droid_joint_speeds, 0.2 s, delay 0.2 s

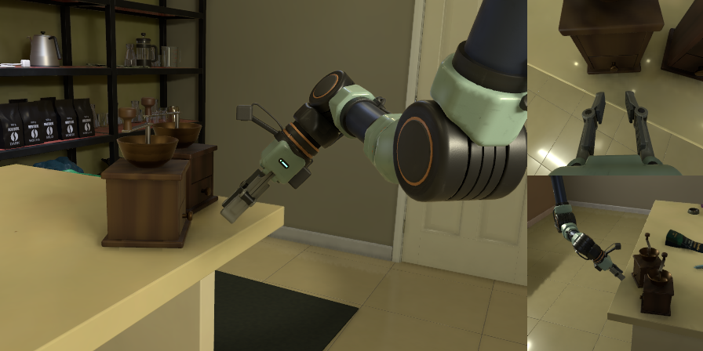R joints -42 19 82 42 -89 -74, 263 439 48, -33 60 -73, 87 49 1, 34. Torso joints 479. Base. Camera -424 31 276, 87 45 -21, 47 -88 3

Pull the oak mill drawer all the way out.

[-0.05, 0.02, -0.07, -0.01, 0.06, 0.01, 0.65, 0.000, 0.000, 0.000, 0.00]
